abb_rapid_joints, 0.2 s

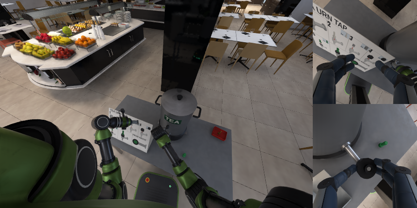R joints -45 2 99 -16 -78 170, 417 7 167, 3 -45 -89, -67 -67 31, 37, tips 0 -27 144, 12 28 147, -12 27 147. L joints 30 -14 140 57 -104 95, 408 262 340, 43 -6 -90, 26 -95 19, 47, tips 0 33 145, 12 -32 147, -12 -32 147. Torso joints 771. Base. Camera 106 17 991, 61 13 -78, 22 -98 0
T_ROB_R: MoveAbsJ [-45.0,2.5,98.6,-15.8,-78.1,170.3], vmax, fine, tool0;
T_ROB_R: g_MoveTo 37.0;
T_ROB_R: Set_thumb [0.0,-26.7,144.3];
T_ROB_R: Set_index [11.5,27.8,146.5];
T_ROB_R: Set_middle [-11.5,27.1,146.7];
T_ROB_L: MoveAbsJ [29.7,-14.4,139.9,57.2,-104.0,94.8], vmax, fine, tool0;
T_ROB_L: g_MoveTo 47.4;
T_ROB_L: Set_thumb [0.0,32.8,145.4];
T_ROB_L: Set_index [11.5,-31.6,146.9];
T_ROB_L: Set_middle [-11.5,-31.7,146.6];
Set_torso [771.0];
Set_base [0.0,0.0,0.0];

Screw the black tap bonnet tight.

T_ROB_R: MoveAbsJ [-45.0,2.2,99.0,-15.0,-77.8,168.4], vmax, fine, tool0;
T_ROB_R: g_MoveTo 37.9;
T_ROB_R: Set_thumb [0.0,-28.7,144.3];
T_ROB_R: Set_index [11.5,28.8,146.5];
T_ROB_R: Set_middle [-11.5,28.1,146.7];
T_ROB_L: MoveAbsJ [29.7,-14.4,139.8,57.2,-104.0,94.8], vmax, fine, tool0;
T_ROB_L: g_MoveTo 47.5;
T_ROB_L: Set_thumb [0.0,32.5,146.2];
T_ROB_L: Set_index [11.5,-31.2,146.8];
T_ROB_L: Set_middle [-11.5,-31.7,146.9];
Set_base [0.1,0.1,0.0];
